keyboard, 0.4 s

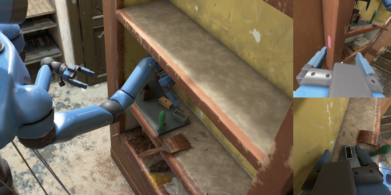R 195 947 1019, 57 68 -47, -63 0 -77, 83. L -263 1073 1271, 94 24 -23, -24 0 -97, 94. Base. Camera 2235, 3 68 73, 100 -4 0

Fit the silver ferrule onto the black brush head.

R> a2 w3 e2 l1
